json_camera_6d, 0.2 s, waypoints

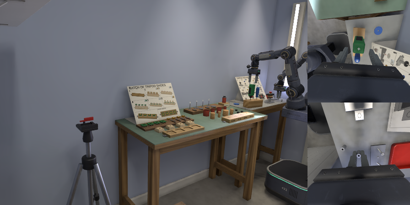R 1389 -59 2563, -2 97 23, -55 -20 81, 12. L 954 -202 2219, -3 97 23, -40 -22 89, 66. Base. Camera 548, 2 -97 -23
{"right": {"position": [1.389, -0.059, 2.563], "rotation": [-0.834, 0.108, -0.541, -0.551, -0.201, 0.810], "gripper": 0.012}, "left": {"position": [0.954, -0.202, 2.219], "rotation": [-0.915, 0.065, -0.398, -0.402, -0.217, 0.889], "gripper": 0.066}, "base": [0.000, 0.000, 0.000]}

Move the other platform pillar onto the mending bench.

{"right": {"position": [1.391, -0.044, 2.568], "rotation": [-0.834, 0.111, -0.540, -0.551, -0.203, 0.809], "gripper": 0.000}, "left": {"position": [0.954, -0.202, 2.219], "rotation": [-0.915, 0.065, -0.398, -0.402, -0.217, 0.889], "gripper": 0.066}, "base": [0.000, 0.000, 0.000]}
